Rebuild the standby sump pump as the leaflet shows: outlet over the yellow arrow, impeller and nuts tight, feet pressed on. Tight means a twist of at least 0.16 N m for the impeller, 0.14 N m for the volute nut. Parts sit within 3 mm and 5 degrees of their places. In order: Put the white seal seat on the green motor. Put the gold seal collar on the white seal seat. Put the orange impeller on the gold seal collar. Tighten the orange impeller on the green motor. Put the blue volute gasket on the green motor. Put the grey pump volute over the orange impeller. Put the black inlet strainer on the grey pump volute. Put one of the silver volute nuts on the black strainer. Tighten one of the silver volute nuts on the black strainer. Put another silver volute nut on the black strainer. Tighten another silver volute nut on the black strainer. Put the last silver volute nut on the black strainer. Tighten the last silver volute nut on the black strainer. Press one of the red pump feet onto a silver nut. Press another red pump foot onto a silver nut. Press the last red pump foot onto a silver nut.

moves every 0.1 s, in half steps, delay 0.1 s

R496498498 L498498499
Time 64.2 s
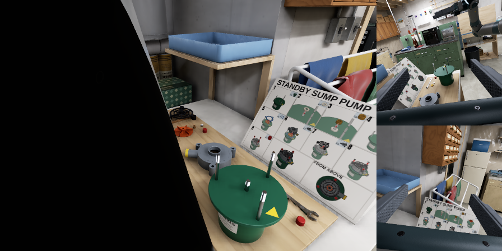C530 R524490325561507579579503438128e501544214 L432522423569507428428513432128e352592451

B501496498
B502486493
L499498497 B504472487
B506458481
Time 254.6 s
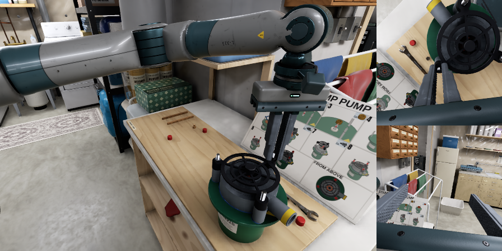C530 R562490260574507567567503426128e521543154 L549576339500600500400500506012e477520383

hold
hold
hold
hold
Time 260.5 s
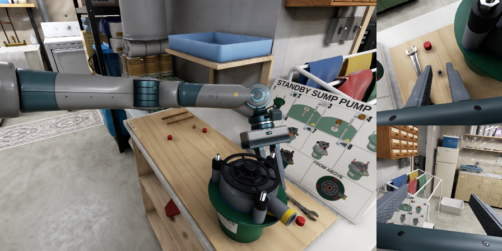C530 R562490259574507567567503426128e521543154 L560611344516580442404500473030e465557396

hold
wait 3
L500496500
hold
hold
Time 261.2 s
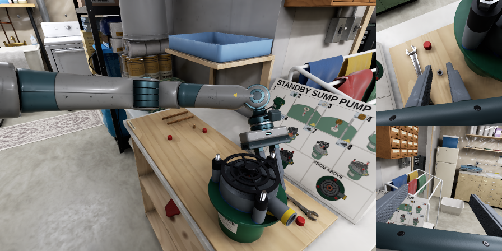C530 R562490260574507567567503426128e521543154 L561611344516580442404500473030e465557396

L498498499
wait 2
L496506499500494500500
L497512497498488499500
L499524496498484499500
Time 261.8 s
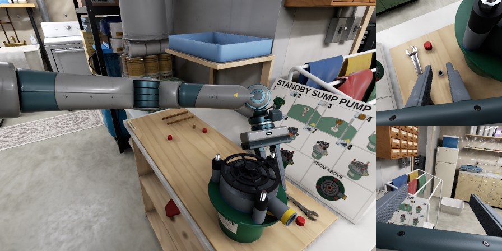C530 R562490259574507567567503426128e521543154 L561611344517580443404500471030e464558397

L500528494498484499500
L500532492500488500500
L500530492
L500522494
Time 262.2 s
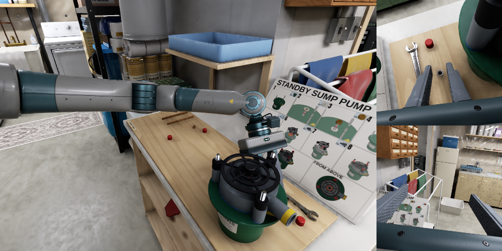C530 R562490260574507567567503426128e521543154 L561616342522580444407500464030e463562397

hold
hold
L498498501500500500470
hold
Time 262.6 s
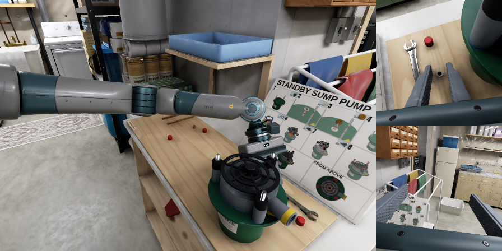C530 R562490259574507567567503426128e521543154 L561619342522580444407500463030e463562397

hold
hold
hold
hold
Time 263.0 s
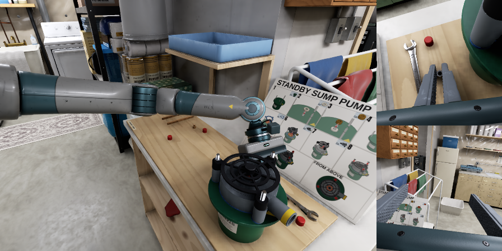C530 R562490260574507567567503426128e521543154 L561619342522580444407500463012e463562397

L498476499501498498500
L502452499501494498500
L514418496501486498500
L525396492500480500500
L533380486498472499500
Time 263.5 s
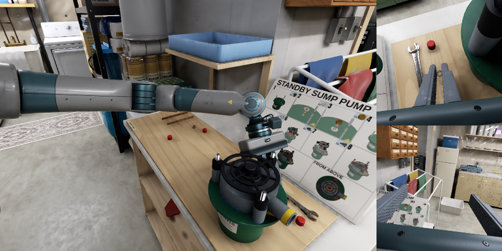C530 R562490260574507567567503426128e521543154 L563611342525580445409500459012e463557399

L532372482498466499500
L523370477498462499500
L509368475500458500500
L488374468500456500500
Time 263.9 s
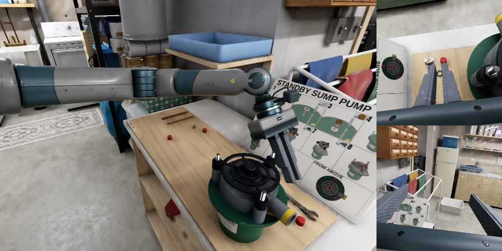C530 R562490259574507567567503426128e521543154 L568590339535580451418500442012e464545401

L469380462498456499500
L446396454498456499500
L428412447498456499500
L413432440500456500500
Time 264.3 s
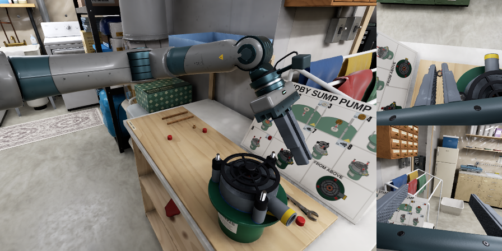C530 R562490260574507567567503426128e521543154 L563571332547579461436500423012e462533405

L402448433500458500500
L399466428498460501500
L401482425498464501500
L411500425498470501500
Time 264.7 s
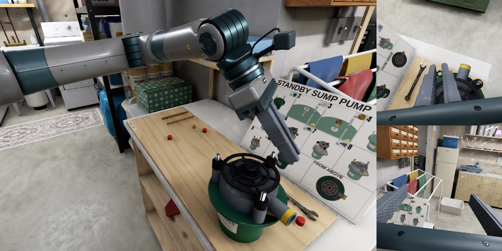C530 R562490259574507567567503426128e521543154 L548563321555579474456501410012e461525406

L426512432499476502500
L447524450499484502500
L469528469
L483522485
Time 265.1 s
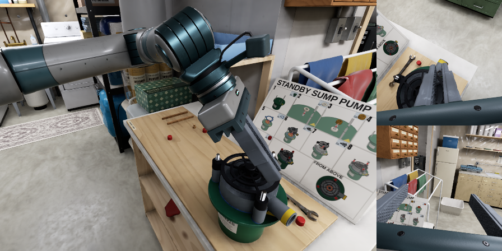C530 R562490259574507567567503426128e521543154 L537565311558579481468500405012e466525401

hold
hold
hold
hold
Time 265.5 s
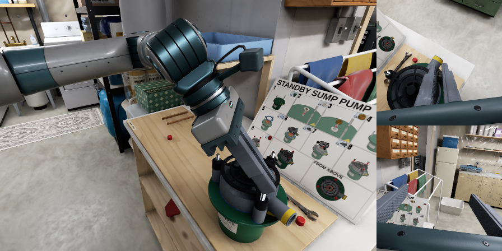C530 R562490259574507567567503426128e521543154 L536568309558580481469500405012e466526401

hold
L499500502
L499502502
L499504502502500501500
L500504500
L500506500
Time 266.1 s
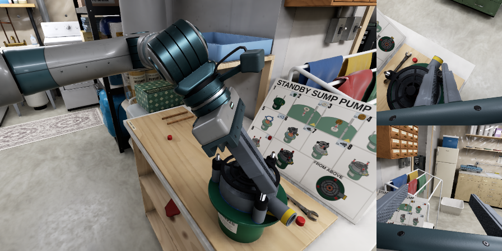C530 R562490260574507567567503426128e521543154 L536568310557580481469500405012e466526400

L500508500
L498510501
L498510501
L498510501
